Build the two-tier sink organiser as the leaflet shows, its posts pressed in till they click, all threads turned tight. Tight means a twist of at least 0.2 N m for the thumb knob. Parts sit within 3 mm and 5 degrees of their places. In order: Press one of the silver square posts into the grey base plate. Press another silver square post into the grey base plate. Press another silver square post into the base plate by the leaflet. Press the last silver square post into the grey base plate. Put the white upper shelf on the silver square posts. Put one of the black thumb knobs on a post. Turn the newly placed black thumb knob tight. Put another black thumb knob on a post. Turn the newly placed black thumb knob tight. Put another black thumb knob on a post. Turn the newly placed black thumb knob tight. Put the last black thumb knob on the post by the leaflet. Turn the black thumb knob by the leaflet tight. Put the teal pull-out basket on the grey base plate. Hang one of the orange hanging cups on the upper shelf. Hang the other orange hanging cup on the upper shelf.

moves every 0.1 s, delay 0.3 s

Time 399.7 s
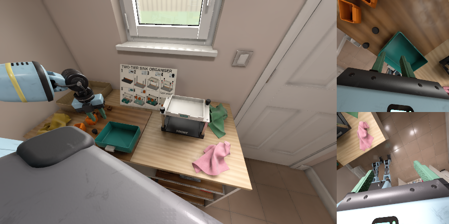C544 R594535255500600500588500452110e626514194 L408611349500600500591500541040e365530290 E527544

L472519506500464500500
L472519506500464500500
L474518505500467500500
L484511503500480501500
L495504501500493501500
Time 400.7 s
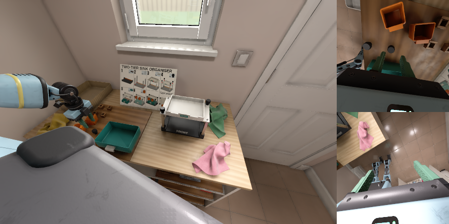C544 R594535255500600500588500452110e626514194 L388624353500600500527500596040e366530290 E527544

L500528499
L501516500
hold
hold
hold
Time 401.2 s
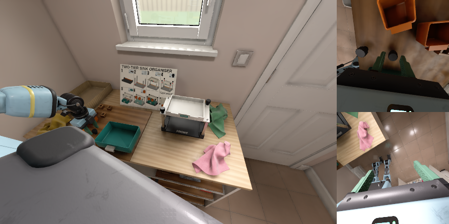C545 R594535255500600500588500452110e626514194 L389638351500600500527500596040e366538293 E527544

hold
L500500500500500500460
hold
hold
hold
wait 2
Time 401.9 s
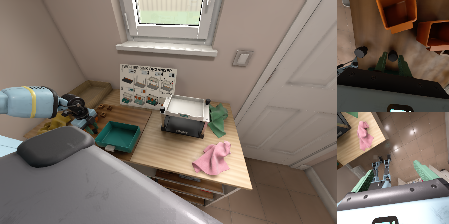C545 R594535255500600500588500452110e626514194 L389638351500600500527500596025e366538293 E527544

L500488500
L502466500500499500500e498480491
L509453500500494500500
L521454499500487499500
L534464498500481500500
L545476498499475500500
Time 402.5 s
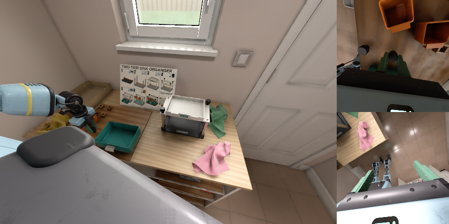C545 R594535255500600500588500452110e626514194 L389629351500600500525500597024e365531290 E527544

L551485499499471500500
L553489499500469499500
L553489498500469499500
L552489498500469500500
L552489499500469500500e521568525
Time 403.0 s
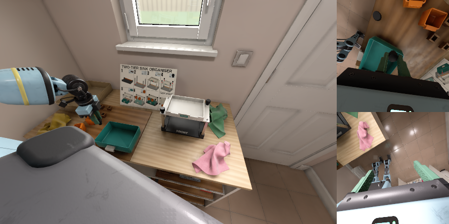C545 R594535255500600500588500452110e626514194 L411614350500600500483500598024e366537294 E527544

L552490499500470500500e532561529
L553490499499469500500e538546532
L554489498499469500500e540527533
L554489498500470500500e539510532
L553489498500470500500e539501530
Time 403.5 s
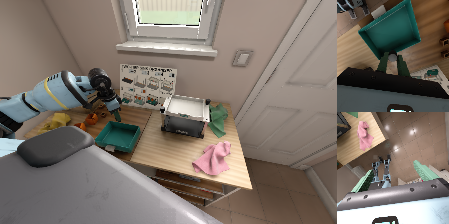C545 R594535255500600500588500452110e626514194 L440608349500600500432500573024e380567307 E527544

L552490498500469500500e540496529
L552489498500469499500e540490527
L553489498500469499500e541486525
L553488499500469499500e543481523
L553489498499470500500e544478520
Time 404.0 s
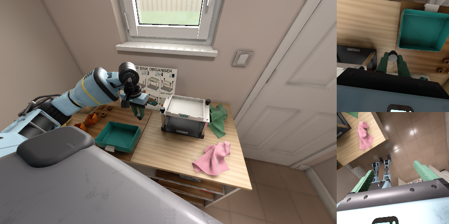C544 R594535255500600500588500452110e626514194 L468602348500600500403500525024e401568323 E527544

L553489498500470500500e544475517
L553489498500469499500e545476514
L553489498500469499500e546477510
L552488499500469500500e549482506
L552487499500470500500e551488501
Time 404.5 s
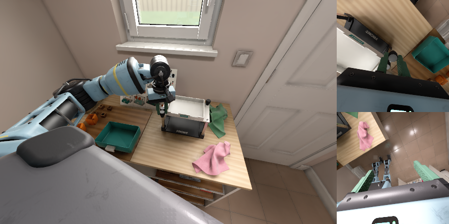C544 R594535255500600500588500452110e626515195 L497596347500600500405500468024e426556334 E527544

L552490498500470500500
L553489498501469499500
L552491498500469499500
L551491498500470500500
L545500498500475500500
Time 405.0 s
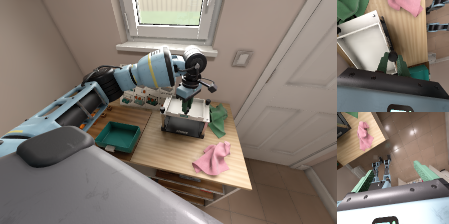C545 R594535255500600500588500452110e626514194 L526590346500600500438500421024e454549333 E527544

L531516499501483500500
L516521500501490499500
L505512501
hold
hold
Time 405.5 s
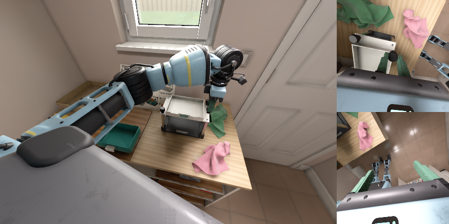C544 R594536255500600500588500452110e626514195 L548592344499600500478500403024e474549327 E527544

hold
L499507499
L498514499
L498517500
L499514500
